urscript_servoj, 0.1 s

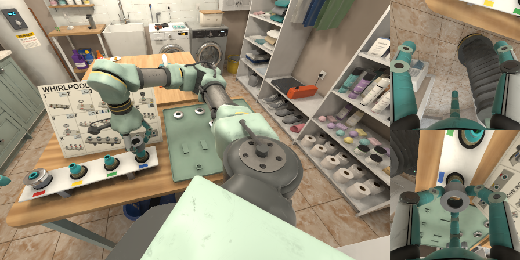R joints 81 54 -70 121 -136 130 -107, 419 -263 146, 0 0 -100, 59 -81 0, 44, tips 0 -31 146, 26 15 146, -26 15 146. L joints 110 25 -91 95 -111 118 -58, 483 88 262, 0 0 -100, 0 -100 0, 142, tips 0 82 147, 71 -41 147, -71 -41 147. Torso joints 381. Base. Head -59 45. Camera 68 -71 558, 36 -61 -71, -86 -51 0
servoj([1.4161, 0.9428, -1.2239, 2.1064, -2.3663, 2.2771, -1.8715]) # right
rq_move(175) # right
set_thumb([0.000, -0.031, 0.146]) # right
set_index([0.026, 0.015, 0.146]) # right
set_middle([-0.026, 0.015, 0.146]) # right
servoj([1.9204, 0.4294, -1.5833, 1.6667, -1.9365, 2.0570, -1.0112]) # left
rq_move(0) # left
set_thumb([0.000, 0.082, 0.147]) # left
set_index([0.071, -0.041, 0.147]) # left
set_middle([-0.071, -0.041, 0.147]) # left
set_torso([0.381])
set_base([0.000, 0.000, 0.0000])
set_head([-1.0338, 0.7851])

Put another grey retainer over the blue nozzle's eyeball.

servoj([1.4118, 0.9431, -1.2238, 2.1038, -2.3674, 2.2724, -1.8715]) # right
rq_move(202) # right
set_thumb([0.000, -0.018, 0.142]) # right
set_index([0.009, 0.006, 0.139]) # right
set_middle([-0.008, 0.005, 0.139]) # right
servoj([1.9200, 0.4294, -1.5836, 1.6658, -1.9365, 2.0568, -1.0118]) # left
set_base([0.000, 0.000, -0.0003])
